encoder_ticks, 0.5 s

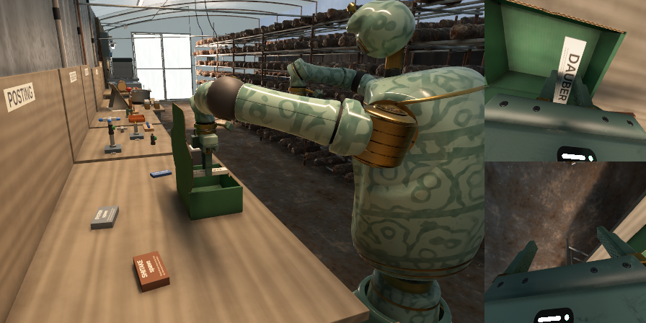R joints 121 62 -94 117 146 -121 98, 439 -284 211, -1 -1 -100, 0 100 -1, 110. L joints 115 14 -110 69 137 -95 127, 600 91 125, -1 1 -100, -75 66 1, 29. Torso joints 244. Base. Camera 41 884 457, 46 -84 -30, -88 -48 0
3426,2750,978,3384,3709,666,3163,110,3354,2209,791,2828,3606,966,3498,29,244,0,0,2048

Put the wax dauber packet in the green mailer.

3426,2751,978,3384,3709,666,3163,110,3248,2195,774,2814,3494,1067,3477,26,244,0,0,2048
